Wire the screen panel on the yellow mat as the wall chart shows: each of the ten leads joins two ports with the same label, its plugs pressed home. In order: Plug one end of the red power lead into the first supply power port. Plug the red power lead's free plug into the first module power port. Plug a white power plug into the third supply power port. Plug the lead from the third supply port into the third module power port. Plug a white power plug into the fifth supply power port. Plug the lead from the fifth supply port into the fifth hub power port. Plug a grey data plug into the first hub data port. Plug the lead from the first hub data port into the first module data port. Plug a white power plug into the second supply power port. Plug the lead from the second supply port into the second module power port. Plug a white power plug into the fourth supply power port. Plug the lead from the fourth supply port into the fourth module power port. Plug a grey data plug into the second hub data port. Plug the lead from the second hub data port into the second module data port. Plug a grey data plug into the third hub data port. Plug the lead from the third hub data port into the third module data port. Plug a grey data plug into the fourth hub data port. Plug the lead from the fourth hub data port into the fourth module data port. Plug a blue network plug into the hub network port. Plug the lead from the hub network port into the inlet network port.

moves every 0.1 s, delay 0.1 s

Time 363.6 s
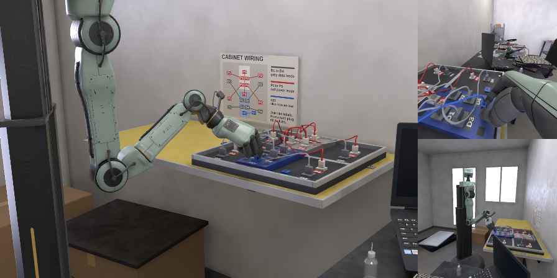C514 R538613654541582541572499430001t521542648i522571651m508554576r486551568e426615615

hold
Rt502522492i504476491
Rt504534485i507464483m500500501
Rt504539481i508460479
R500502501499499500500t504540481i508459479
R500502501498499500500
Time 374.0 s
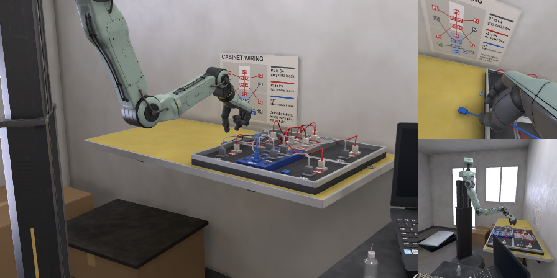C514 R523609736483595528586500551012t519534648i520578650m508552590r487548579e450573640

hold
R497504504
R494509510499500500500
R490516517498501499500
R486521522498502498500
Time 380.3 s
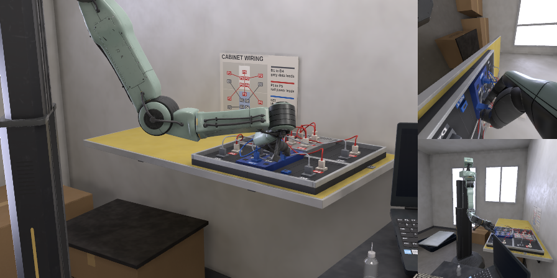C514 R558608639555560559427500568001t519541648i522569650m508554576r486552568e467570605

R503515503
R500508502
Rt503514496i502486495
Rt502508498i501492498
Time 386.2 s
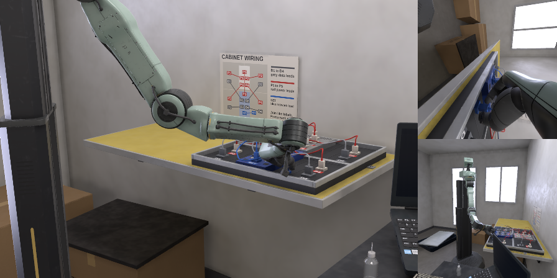C514 R561619640547563562423495564012t519534648i520578650m508552583r486550574e477565603

R491484489t500489500i499510500
R490477488501500499500t500490500i499510500m500501502
R491471489506500495500
R491468490511500491500i500503500m500502502
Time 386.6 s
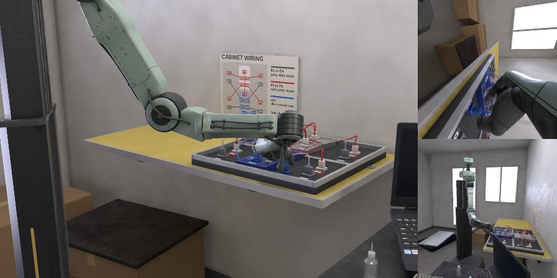C514 R558613636548562562423495564026t519524648i519588650m508550587r486548579e472567602

R491467490513500489500
R491468491514499488500
R493471492513499489500
R494475493511500491500
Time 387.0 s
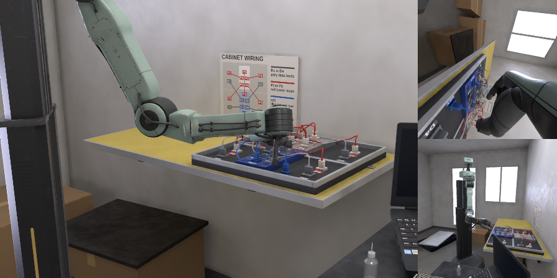C514 R553596631556542571423496563034t519520648i519592650m508552590r486548579e465570600

R496480495508500494500
R497485496504499496500
R498492498502499498500
hold
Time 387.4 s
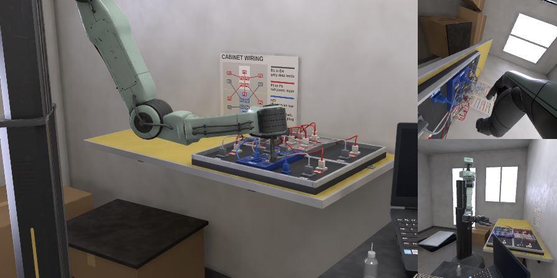C514 R551587629559529575422497563034t519520648i519592650m508553590r486548579e463571599

hold
hold
hold
hold
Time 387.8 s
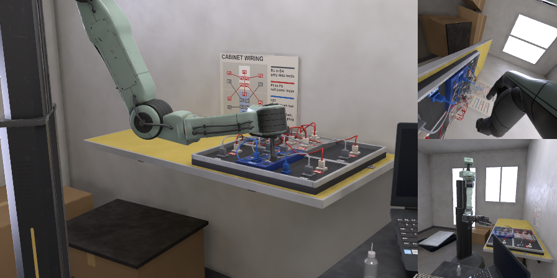C514 R551586628559527576422497562034t519520648i519592650m508553590r486548579e463571599

hold
hold
hold
hold
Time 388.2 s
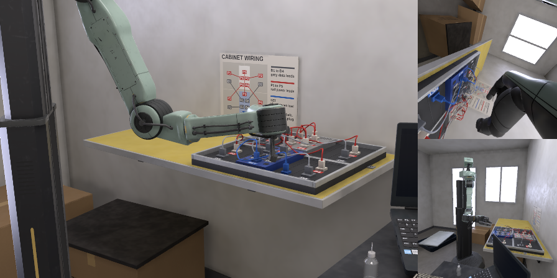C514 R551586628559527576422497562034t519520648i519592650m508553590r486548579e463571599

hold
hold
hold
hold
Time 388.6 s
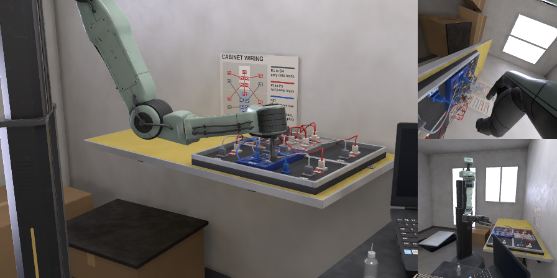C514 R551586628559527576422497562034t519520648i519592650m508553590r486548579e463571599

done
